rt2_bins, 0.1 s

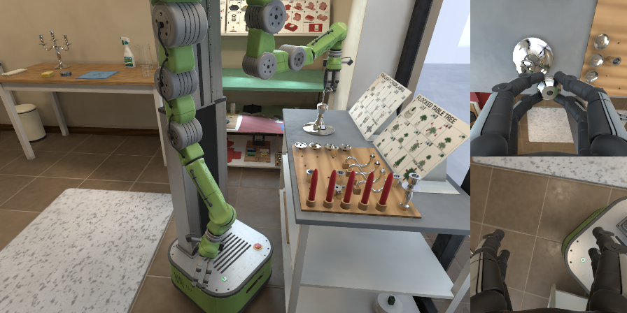R 170 -289 503, -20 -34 -92, -75 66 -8, 126, tips 18 -74 147, 18 74 147, -18 74 147, -18 -74 147. L 182 637 981, 1 0 -100, 59 -81 1, 13, tips 20 15 146, 18 -14 145, -18 -15 146, -18 15 145. Base. Camera 742 -733 1379, -57 66 -49, 76 65 -1

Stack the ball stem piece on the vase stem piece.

0 128 128 128 128 128 128 0 128 128 128 128 128 128 128 128 128 128 128 128 115 135 130 128 128 128 255 128 128 128 128 128 128 128 128 128 128 128 128 128 128 128
